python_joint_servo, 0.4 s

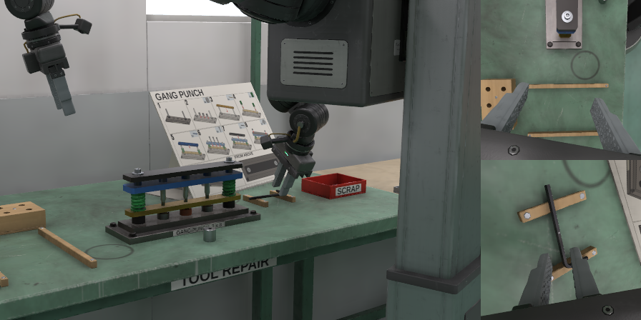R joints 76 36 -125 127 -75 -62 118, 406 -311 901, 46 -17 -87, 81 -31 49, 23. L joints 113 31 -121 90 -61 33 30, 559 229 1137, -11 -24 -96, -85 52 -3, 76. Torso joints 871. Base. Camera -500 1135 1293, 57 -80 -19, -81 -58 1
right.servo_j([1.319, 0.627, -2.177, 2.213, -1.317, -1.079, 2.063])
right.gripper.move(0.023)
left.servo_j([1.968, 0.535, -2.120, 1.567, -1.063, 0.567, 0.521])
left.gripper.move(0.076)
torso.move(0.871)
base.move(0.000, 0.000, 0.000)

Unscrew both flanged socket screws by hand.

right.servo_j([1.624, 0.595, -2.099, 2.301, -1.249, -0.464, 2.014])
right.gripper.move(0.026)
left.servo_j([2.013, 0.378, -2.213, 1.673, -1.065, 0.371, -0.103])
left.gripper.move(0.050)
